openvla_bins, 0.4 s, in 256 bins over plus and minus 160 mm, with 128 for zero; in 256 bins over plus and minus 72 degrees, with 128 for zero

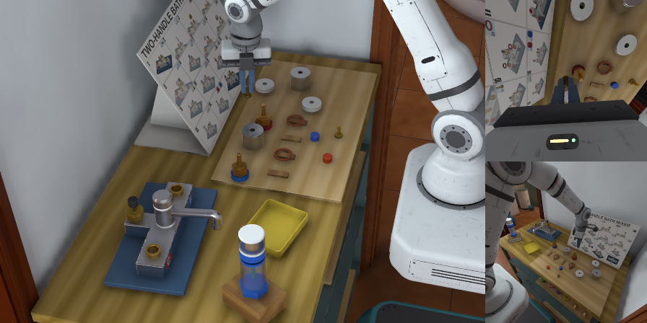R 11 -176 1905, 3 75 66, 100 -4 0, 7. Camera 1230, -3 -76 -65

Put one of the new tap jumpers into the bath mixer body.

96 168 60 128 119 120 0
